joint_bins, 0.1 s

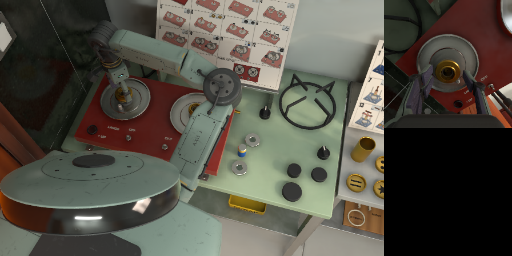R joints 13 109 -84 103 -70 92 -57, 591 320 885, 0 0 -100, -53 -85 0, 66. Torso joints 571. Base. Camera 32 -237 1918, 43 24 -87, 41 -91 -5

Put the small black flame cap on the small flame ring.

133 131 134 129 133 132 126 128 128 128 128 128
